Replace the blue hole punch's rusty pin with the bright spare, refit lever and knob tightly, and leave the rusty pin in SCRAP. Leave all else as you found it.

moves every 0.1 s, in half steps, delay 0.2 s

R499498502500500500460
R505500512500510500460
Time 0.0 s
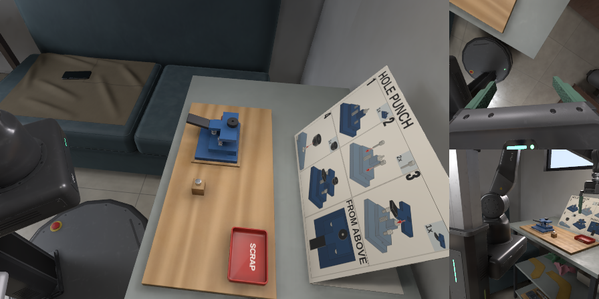C550 R447585250500600500548500412110e404477316

R513502527500526500460
R524506549500536500500
R534510572500538500460
R543512586500538500474
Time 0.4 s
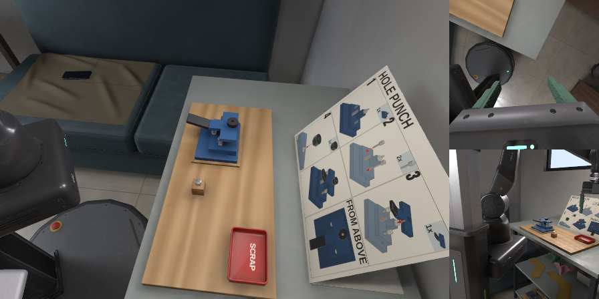C550 R451586258500600500529500404060e404477319

R548512593500538500500
R549512596501536498500
R546514597501536498500
R546514597501538498500
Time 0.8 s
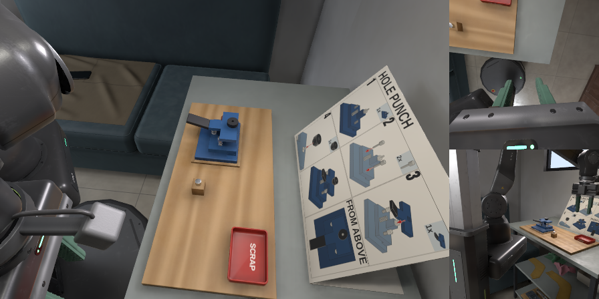C550 R460589276500600500504500400044e404476326

R549512596501538498500
R549512596501538498500
R548514598502538501500
R548514598503538499500
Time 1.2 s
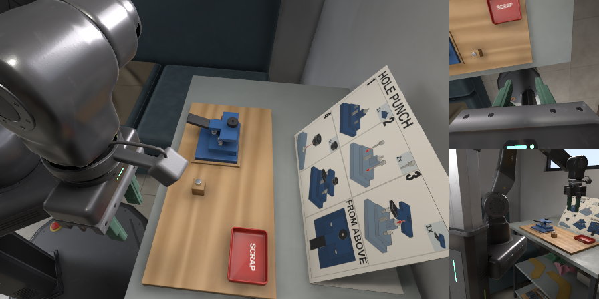C550 R470592297500600499475499403044e407476333

R549512596501538498500
R547512595501538498500
R547514595503538499500
R549514596503538499500
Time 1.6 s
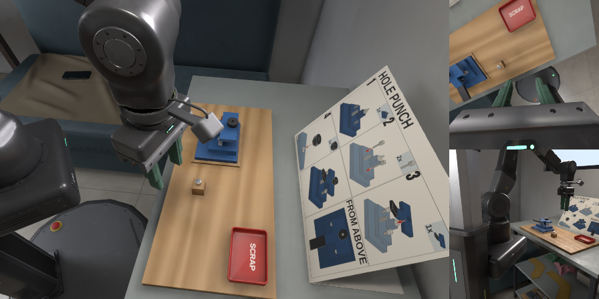C550 R481595318500600499448499415044e412477339

R549512596500538500500
R549512596500538500500
R549514596503536499500
R547514595503536499500
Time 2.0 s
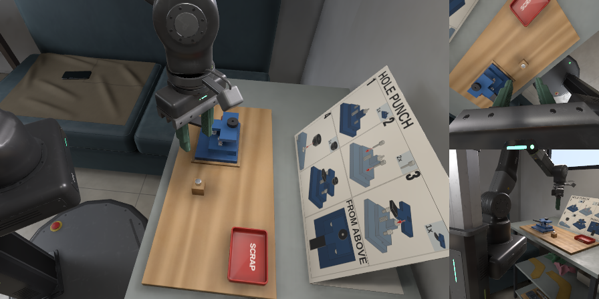C550 R492598340499600499425499433044e421480346

R547514595501538498500
R548516593501538498500
R548520593501538498500
R542536583503538499500
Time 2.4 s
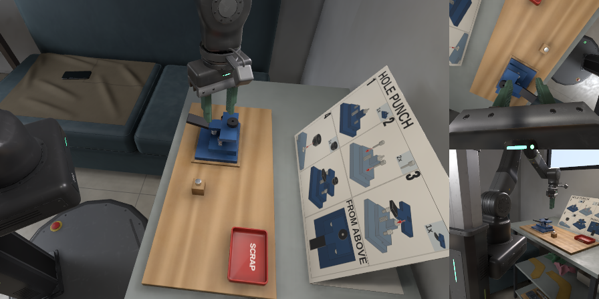C550 R502601361500600499410500457044e430485356

R533556567503538499500
R521558542500538500500
R510546519501538498500
R501528503501528498500
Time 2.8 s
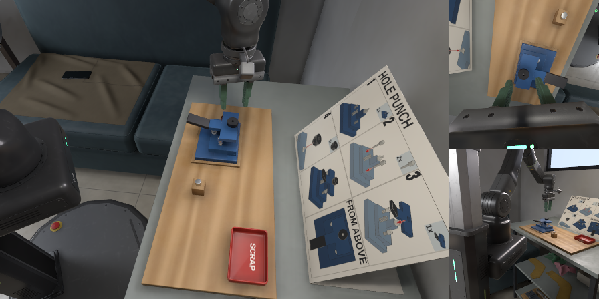C550 R510612376499600499401499486044e440494365

R498510499
hold
hold
hold
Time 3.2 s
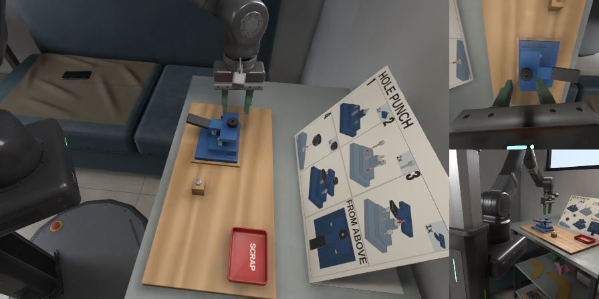C550 R510616377500600500400500498044e442495366

hold
hold
R496498498
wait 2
R498500499500504500500
R496506498500516500500
R495514497500530500500
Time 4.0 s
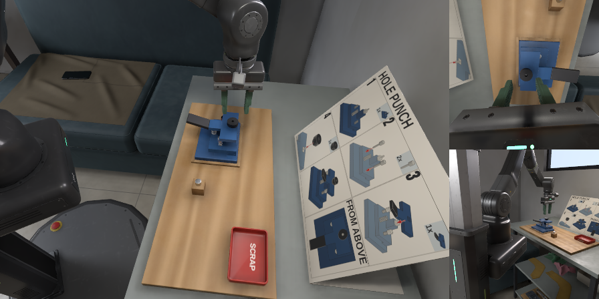C550 R510616376500600500400500498044e442495366

R493526496500538500500
R491536495501538498500
R493534496501538498500
R496526500500538500500
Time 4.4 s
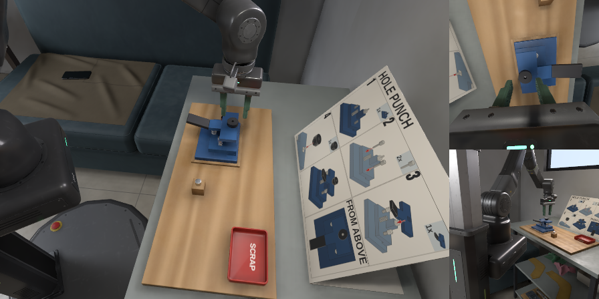C550 R509621376500600500402500521044e444497367

R499516502500538500500
R500510500500534500500
R498504499500520500500
hold
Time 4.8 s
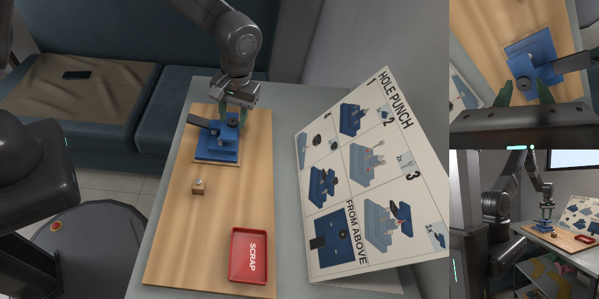C550 R509626376500600500413500549044e446499368

hold
R498498499501500498473
hold
R498498499500500500500
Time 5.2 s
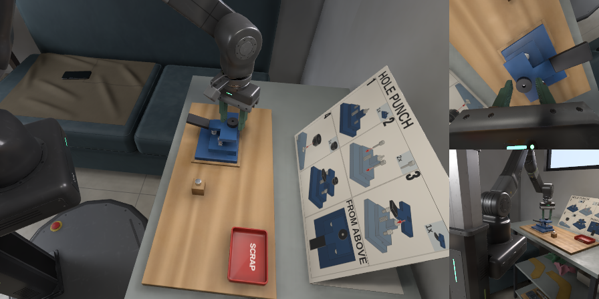C550 R509627376500600500416500554044e446499368

hold
hold
hold
hold
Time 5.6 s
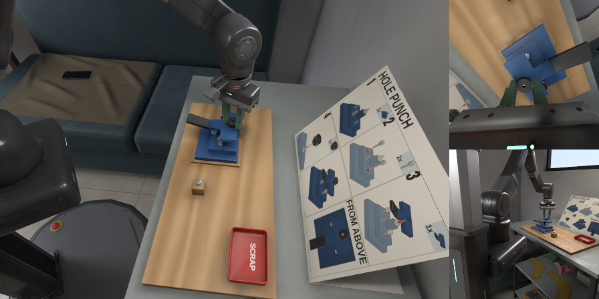C550 R509626376500600500416500554027e446499368

hold
R497500501500454500500
R497498501500408500500
R497498501500392500500
R497498501500392500500
R497498501500392500500
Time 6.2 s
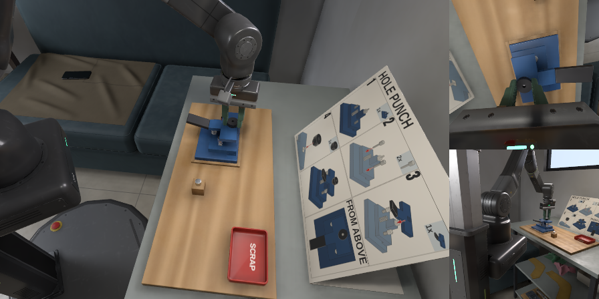C550 R509626376500600500400500501027e446499368

R497498501500392500500
R497498501500392500500
R497498501500392500500
R497498501500390500500
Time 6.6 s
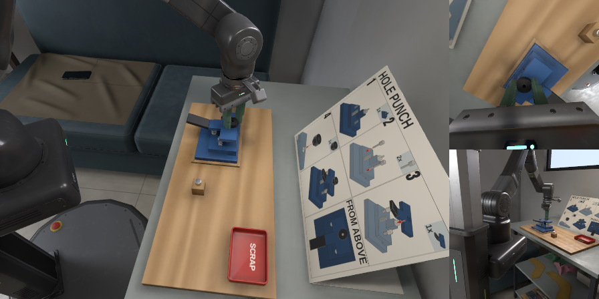C550 R509626376500600500440500420027e446499368

R496498500500390500500
R496498500500392500500
R496498500500392500500
R496498500500392500500
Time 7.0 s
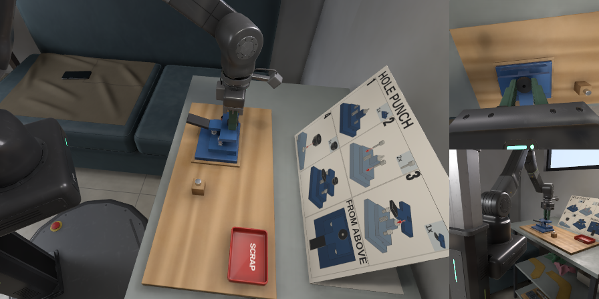C550 R509626376500600500509500400027e446499368

R496498500500392500500
R496498498500392500500
R496498498500392500500
R496498498500392500500
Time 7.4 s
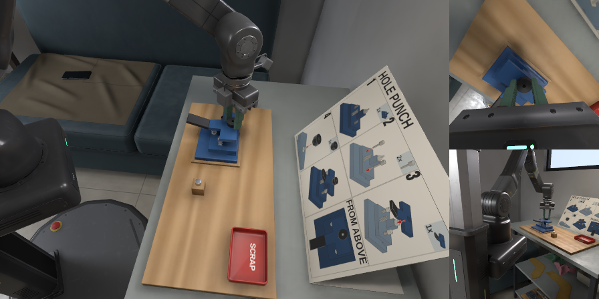C550 R509626376500600499580500439027e446499368

R496498498500390500500
R496498498500390500500
R496498498500392500500
R498498499500392500500
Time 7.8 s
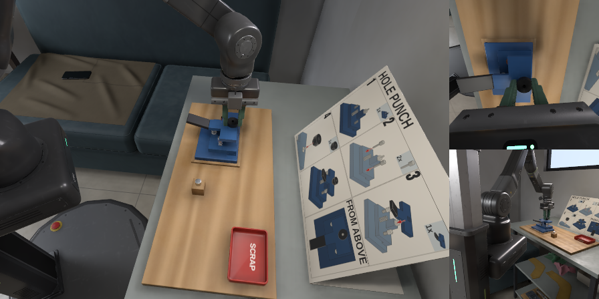C550 R509626376500600500596500529027e446499368

R498498499500392500500
R498498499500392500500
R498498499500392500500
R498498499500392500500
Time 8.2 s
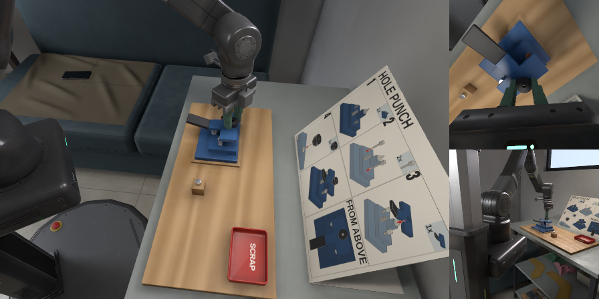C550 R509626376500600500552500585027e446499368

R498498499500398500511
R498498499500438500500
R498498499498480499500
hold
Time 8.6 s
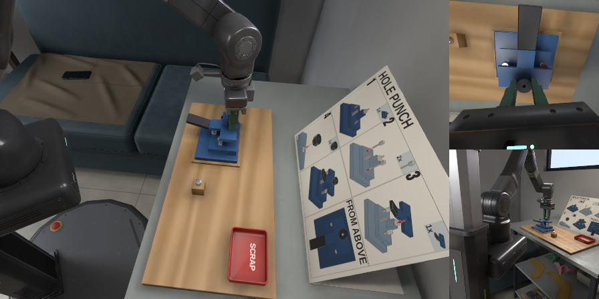C550 R509626376500600500486500599027e446499367

R498498499500500500500
hold
R500498500500508500500
R500498500500544500500
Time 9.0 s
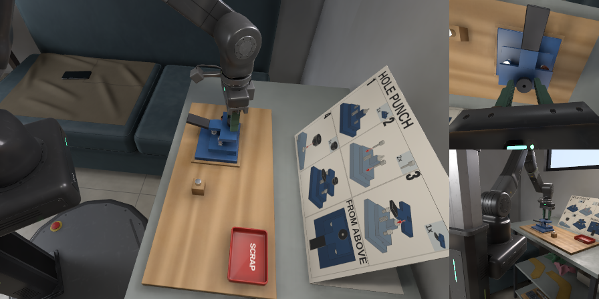C550 R509626376500600500486500599038e446499367

R498500499500582500500
R498500499500600500500
R497498501500604500500
R497498501500602500500
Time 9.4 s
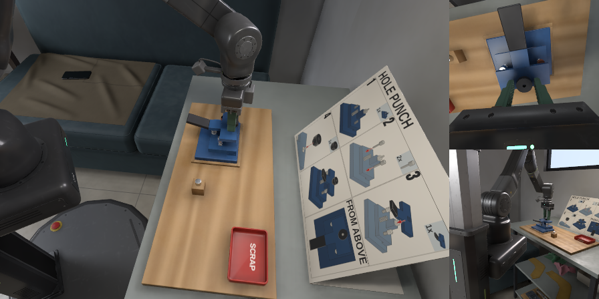C550 R509626376500600500547500588038e446499368

R498498499500602500500
R498498499500604500500
R498498499500604500500
R497498501500602500500
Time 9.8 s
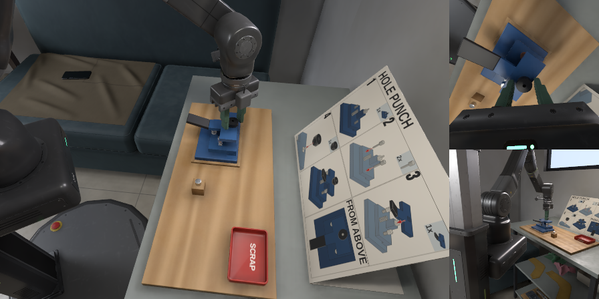C550 R509626376500600500596500529038e446499368

R498500499500602500500
R498500499500602500500
R498498499502604501500
R497498501502604501500
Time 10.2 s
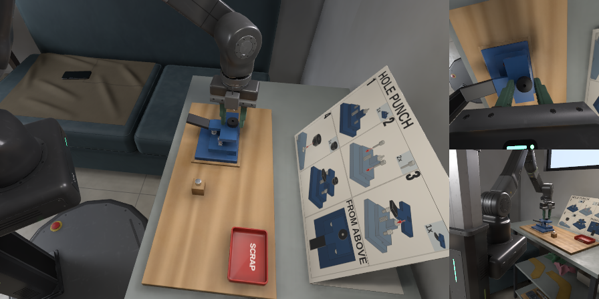C550 R509626376500600500592500461038e446499368

R498498499500602500500
R498498499500602500500
R497498501500604500500
R498498499500604500500
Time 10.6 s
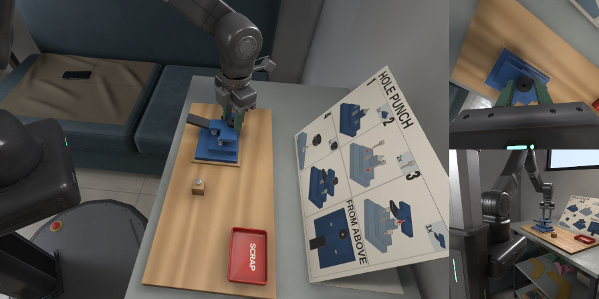C550 R509626376500600500537500407038e446499367

R500500500500602500500
R500500500500602500500
R497498501500602500500
R497498501500602500500
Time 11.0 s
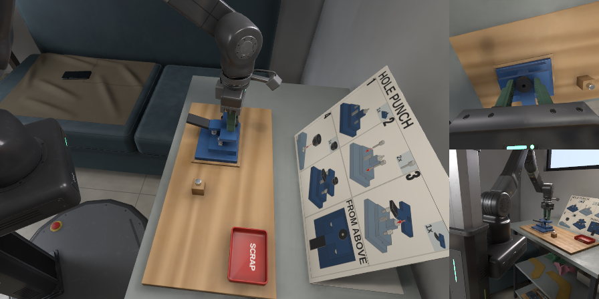C550 R509626376500600500451500413038e446499368

R498498499500604500500
R498498499500604500500
R498498499501602498500
R498498499501602498500
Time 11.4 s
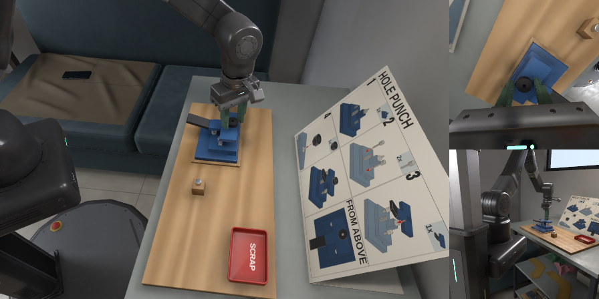C550 R509626376500600500406500465038e446499368

R498500499500604500500
R497500501500604500500
R497498501500596500479
R498498499500560500500
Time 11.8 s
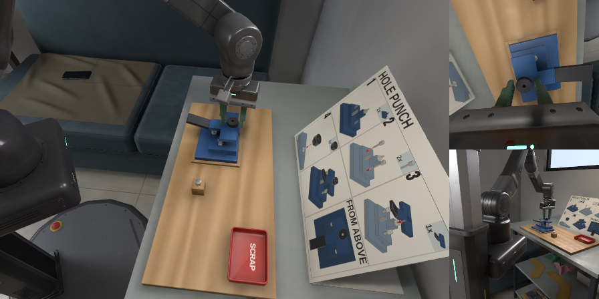C550 R509626376500600500409500542038e446499368

R498498499500524500500
hold
hold
R498498499500500500500
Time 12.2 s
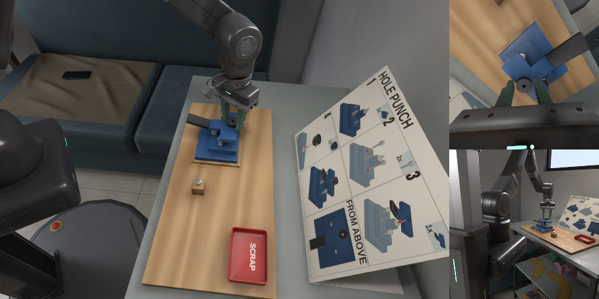C550 R509626376500600500425500566028e446499368

hold
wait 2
R498498499500456500500
R498498499500412500500
R497498501500398500500
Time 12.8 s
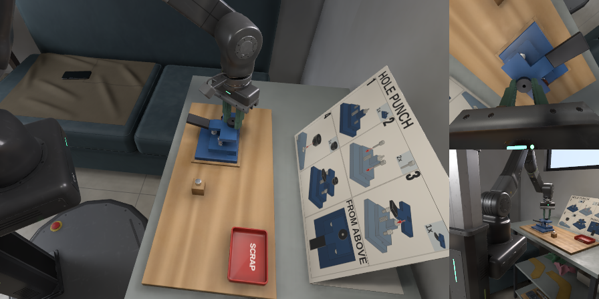C550 R509626376500600500412500547028e446499368

R497498501500396500500
R497498501500396500500
R497498501500396500500
R497498501500396500500
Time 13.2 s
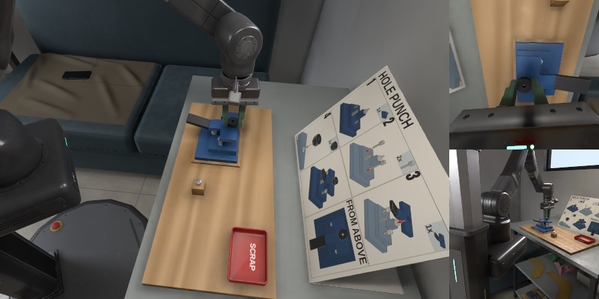C550 R509626376500600500402500479028e446499368

R497498501501398498500
R497498501501398498500
R498498499498396499500
R498498499498396499500
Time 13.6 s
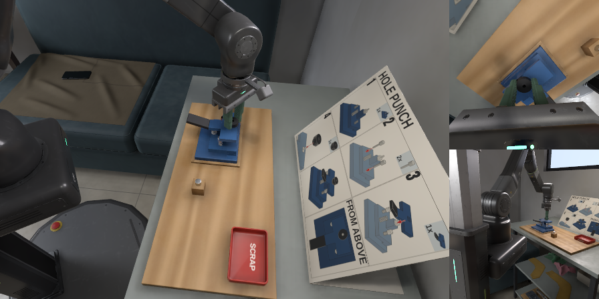C550 R509626376500600500446500416027e446499368

R498498499500396500500
R498498499500396500500
R498498499500396500500
R498498499500396500500
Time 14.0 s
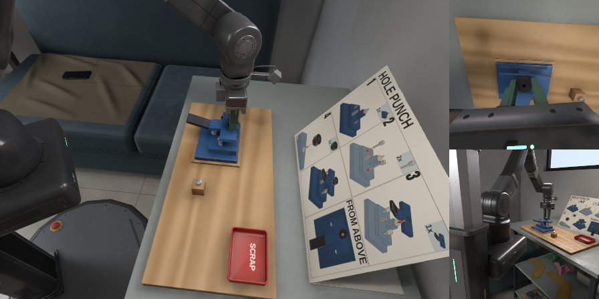C550 R509626376501600500523500403027e446499368

R498498499498398499500
R498498499498398499500
R498498499498396499500
R498498499498396499500
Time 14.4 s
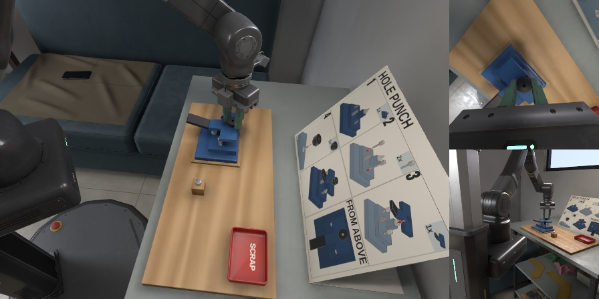C550 R509626376500600500585500448027e446499367

R498498499498396499500
R498498499499396497500
R498498499499396497500
R498498499499396497500
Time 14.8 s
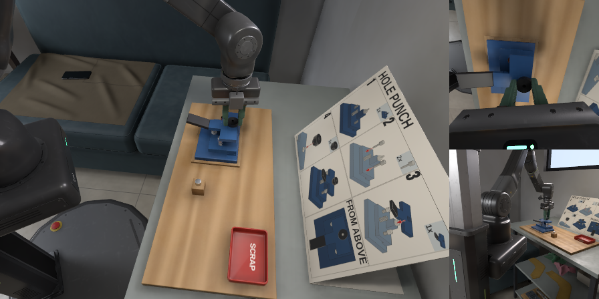C550 R509626376500600501597500525027e446499367

R498498499499396497500
R498498499499396497500
R498498499501398498500
R498498499501398498500
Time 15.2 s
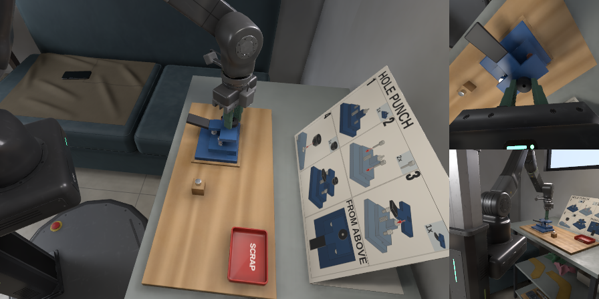C550 R509626376499600500541500591027e446499368

R498498499501404498511
R498498499501440498500
R498498499501480498500
hold
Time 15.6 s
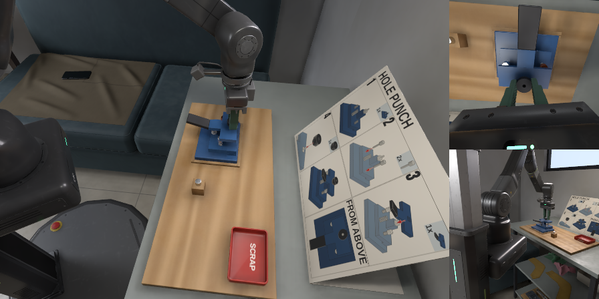C550 R509626376499600500487500599027e446499368

R498498499501500498500
hold
R499498502500508500500
R499498502500544500500
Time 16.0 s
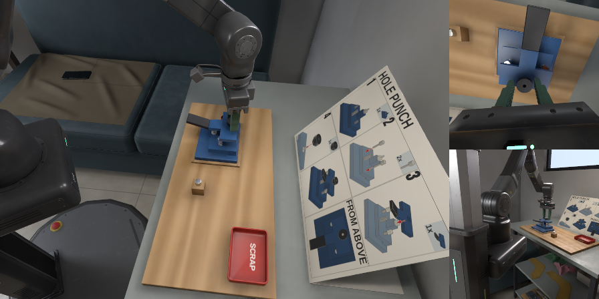C550 R509626376500600500485500599038e446499367

R498500499500582500500
R498500499500600500500
R498498499501604498500
R498498499501604498500
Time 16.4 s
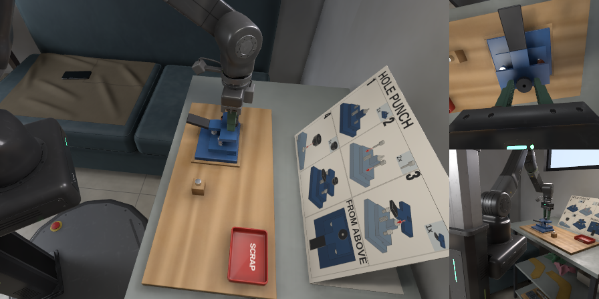C550 R509626376500600500537500593038e446499368

R498498499500602500500
R498500499500602500500
R499500502500602500500
R497498501502604501500
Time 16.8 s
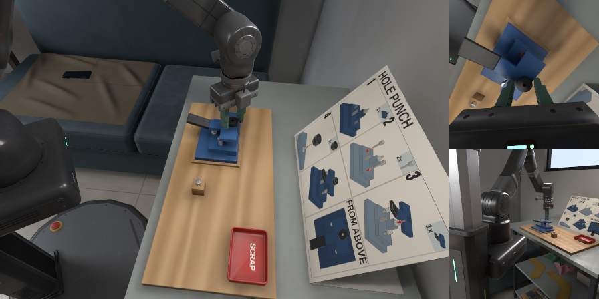C550 R509626376501600500592500538038e446499367

R498498499502604501500
R498498499500602500500
R498500499500602500500
R498500499500604500500
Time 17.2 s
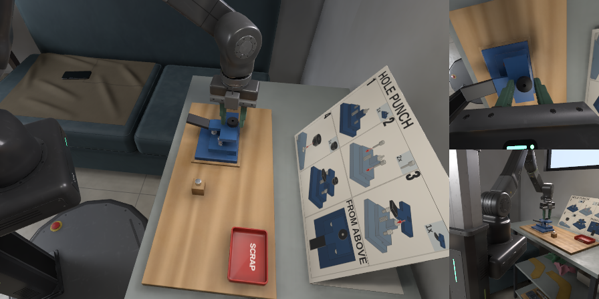C550 R509626376500600500592500461038e446499368

R498498499500604500500
R499498502500602500500
R497498501500602500500
R498500499500602500500
